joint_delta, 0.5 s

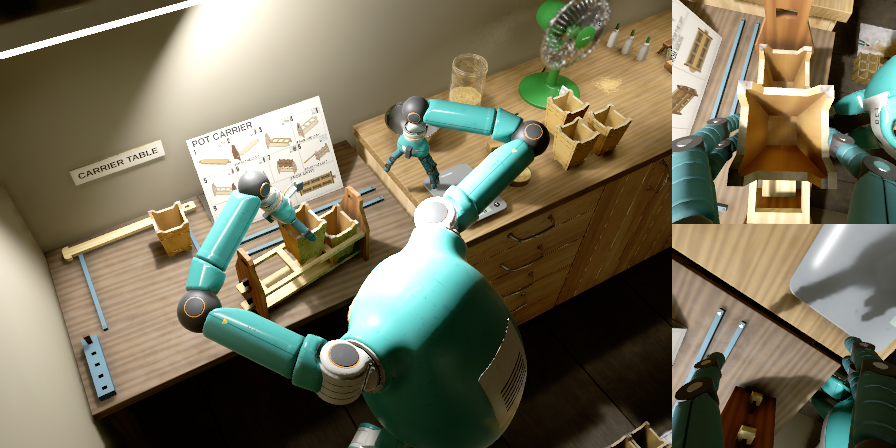R joints 109 140 -76 130 114 -92 -169, 263 -464 157, -1 0 -100, -100 -9 1, 126, tips 0 -76 146, 12 74 147, -12 74 147. L joints 118 39 -53 98 112 -86 68, 398 -90 228, -18 -43 -89, -93 37 1, 83, tips 0 51 146, 12 -50 147, -12 -49 147. Torso joints 389. Base. Camera -251 759 1443, 35 -56 -75, -86 -51 -2

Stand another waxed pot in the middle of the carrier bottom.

Rt500500500i500500500m500499500 L434503474550442548497485t500482499i500515500m500515500 B500500500
